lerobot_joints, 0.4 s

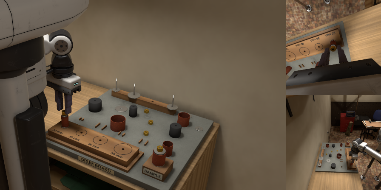R joints -92 90 83 139 85 95 139, 534 124 924, 1 1 -100, 10 100 1, 26. Torso joints 628. Base. Camera -163 -486 1455, 80 38 -46, 46 -89 7
{"j1.pos": -91.8, "j2.pos": 90.1, "j3.pos": 82.6, "j4.pos": 138.7, "j5.pos": 84.9, "j6.pos": 94.9, "j7.pos": 138.6, "grip.pos": 24, "t1.pos": 628.5, "forward.pos": 0.0, "left.pos": 0.0, "turn_left.pos": 0.0}

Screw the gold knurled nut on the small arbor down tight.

{"j1.pos": -92.1, "j2.pos": 92.5, "j3.pos": 83.6, "j4.pos": 138.4, "j5.pos": 83.7, "j6.pos": 92.4, "j7.pos": 85.6, "grip.pos": 24, "t1.pos": 628.9, "forward.pos": -0.2, "left.pos": -0.1, "turn_left.pos": 0.0}
